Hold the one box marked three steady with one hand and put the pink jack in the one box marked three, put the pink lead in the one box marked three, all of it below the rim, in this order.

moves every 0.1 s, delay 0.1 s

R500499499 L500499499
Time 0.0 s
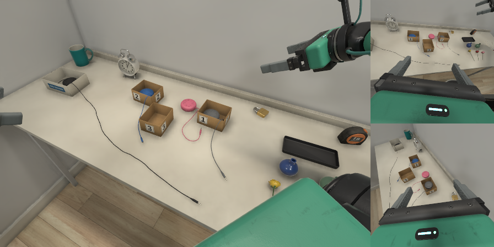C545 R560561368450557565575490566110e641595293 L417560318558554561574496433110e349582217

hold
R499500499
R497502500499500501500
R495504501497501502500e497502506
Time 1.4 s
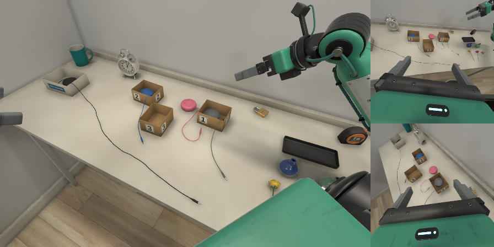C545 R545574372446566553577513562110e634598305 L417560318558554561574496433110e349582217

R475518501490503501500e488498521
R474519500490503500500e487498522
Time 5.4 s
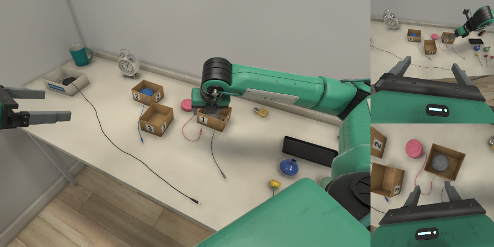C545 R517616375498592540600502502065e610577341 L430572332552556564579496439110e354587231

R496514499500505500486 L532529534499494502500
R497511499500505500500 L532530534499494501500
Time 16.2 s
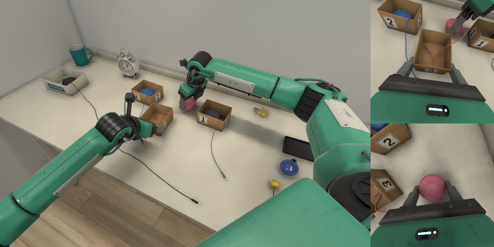C546 R501635411482597519571499571069e590583350 L468634376530564570592500460088e394613265

R477455487496480494500
R468462484496479493500
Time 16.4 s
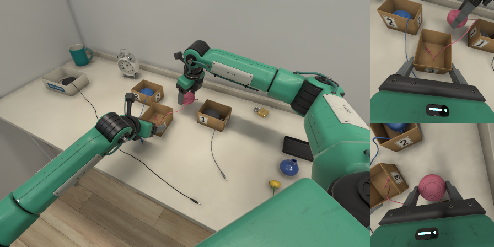C546 R498626409484598514561498579069e587579352 L468634376531564570592500460088e394613265

R461472482496479493500
R457478481496480494500
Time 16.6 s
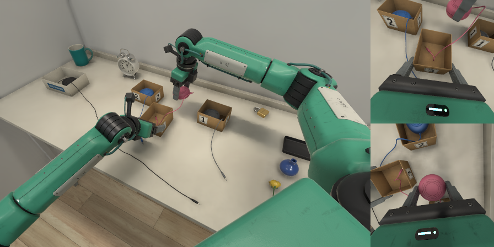C546 R492618406487599509548498588069e580576355 L468634376530564570592500460088e394613265

R458485479497479495500
R461492475498477495500
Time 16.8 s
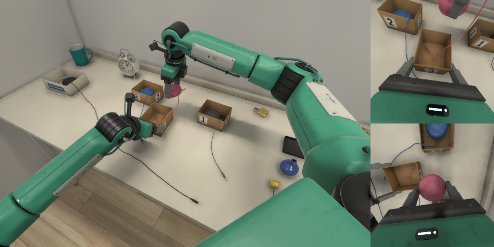C546 R484614402491600504535499594069e571574358 L468634376531564570592500460088e394613265

R470505470499474497500
R479516467500472498500
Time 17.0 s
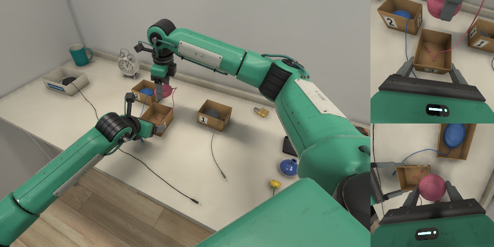C546 R476612397494600502519500598069e564572359 L468634376531564570592500460088e394613265

R491520470500475499500
R497516476500481499500
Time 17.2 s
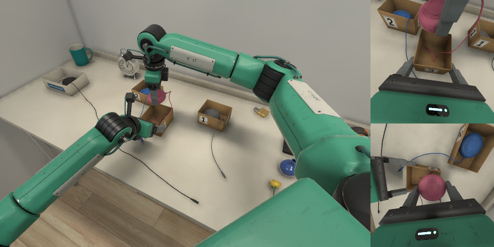C546 R471616391496600500498500600069e561574359 L468634376530564570592500460088e394613265

R501508486500489500500
R500502494
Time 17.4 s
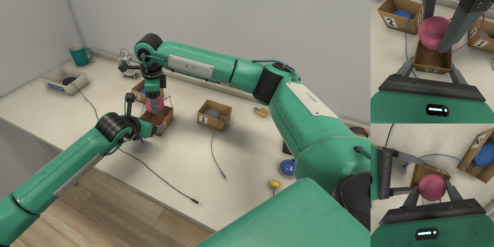C546 R470619386496600500483499599069e561576359 L468634376530564570592500460088e394613265

hold
hold
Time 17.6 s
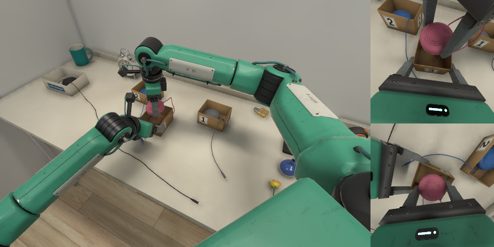C546 R470620385496600500480499598069e562576358 L468634376530564570592500460088e394613265

R501508497
R501519496500500499500
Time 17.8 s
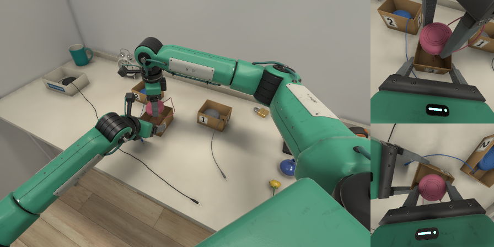C546 R470620385496600500480500598069e562576358 L468634376530564570592500460088e394613265

R501526497
R500526498
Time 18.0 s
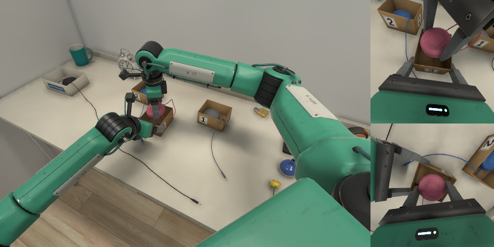C546 R471625384497600500480500598069e562578358 L468634376530564570592500460088e394613265

R500525499
R500523499500500500510
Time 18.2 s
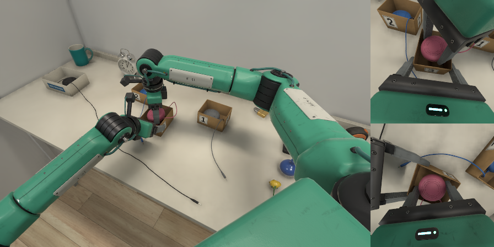C546 R471631384497600499480500598069e562581357 L468634376530564570592500460088e394613265

R500513498500500500505
R500504498
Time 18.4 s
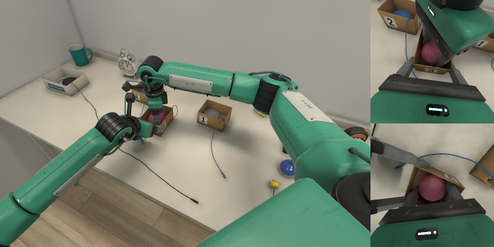C546 R471636384497600499480500598079e562583357 L468634376530564570592500460088e394613265

hold
hold
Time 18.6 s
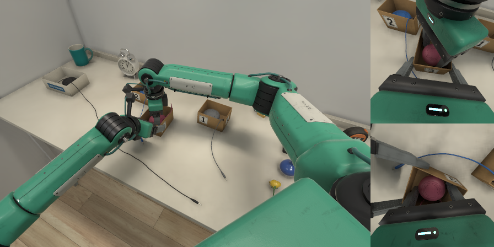C546 R471637384497600499480500598074e562583357 L468634376530564570592500460088e394613265

hold
hold
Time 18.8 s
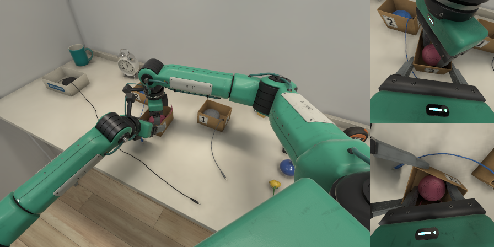C546 R471637384497600499480500598074e562583357 L468634376530564570592500460088e394613265

hold
R500486499
